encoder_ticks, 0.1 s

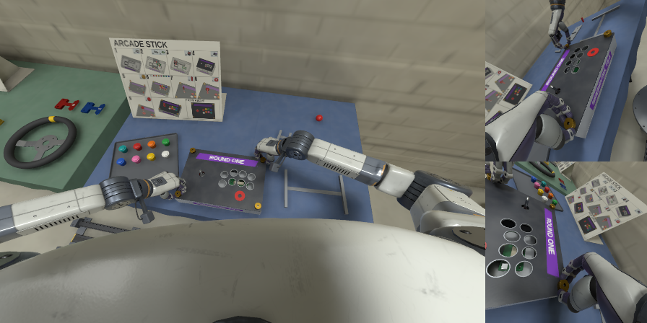R joints 33 44 -66 107 40 -46 15, 466 -108 78, 0 1 -100, 70 71 0, 17, tips 15 32 123, 24 63 125, 6 64 125, -10 40 59, -21 40 54. L joints 26 75 -76 123 33 -25 20, 336 235 79, 0 0 -100, -66 75 1, 16, tips 15 -32 124, 24 -63 126, 6 -63 125, -9 -40 59, -21 -40 53. Torso joints 776. Base. Head -3 62. Camera 115 -3 729, 47 -2 -88, -5 -100 0
2424,2551,1300,3260,2499,1519,2213,17,15,32,123,24,63,125,6,64,125,-10,40,59,-21,40,54,2347,2897,1181,3450,2426,1759,2274,16,15,-32,124,24,-63,126,6,-63,125,-9,-40,59,-21,-40,53,776,0,0,2048,2015,2752

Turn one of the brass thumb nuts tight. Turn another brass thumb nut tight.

2354,2516,1361,3294,2328,1425,2409,2,17,45,119,23,56,123,6,56,122,-10,41,58,-21,40,53,2513,2895,1032,3406,2756,1800,1875,1,17,-49,119,23,-55,123,6,-55,122,-10,-40,58,-21,-40,52,776,0,0,2048,2015,2752
